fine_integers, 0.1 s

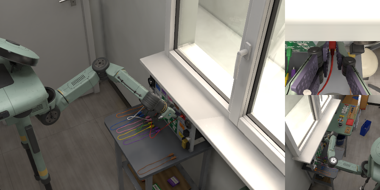R 796 -343 969, 64 -5 -76, -8 -100 0, 11. Base. Camera -64 -1390 2361, 39 63 -68, 84 -54 -1
79599,-34252,96864,29227,-1187,10729,1099,0,0,0

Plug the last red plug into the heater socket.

79512,-34271,96872,29114,-1192,10901,0,0,0,0
